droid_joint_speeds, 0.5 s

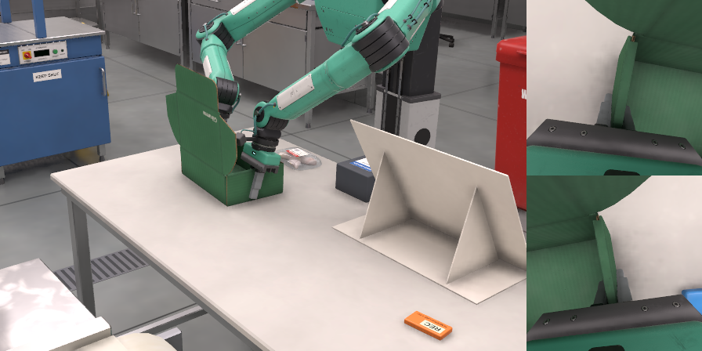R joints 56 20 -89 90 -140 74 -108, 575 -27 25, 31 2 -95, 8 -100 0, 9. L joints 79 40 -122 102 51 -51 86, 553 228 21, 27 2 -96, 7 -100 1, 9. Torso joints 774. Base. Camera 1315 1728 759, -43 -82 -38, -88 47 1

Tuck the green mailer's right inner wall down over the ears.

[0.03, 0.01, 0.01, 0.05, 0.02, 0.04, 0.01, 0.94, 0.00, 0.00, 0.00, 0.01, 0.00, 0.00, 0.00, 0.93, -0.001, 0.000, 0.000, 0.000]
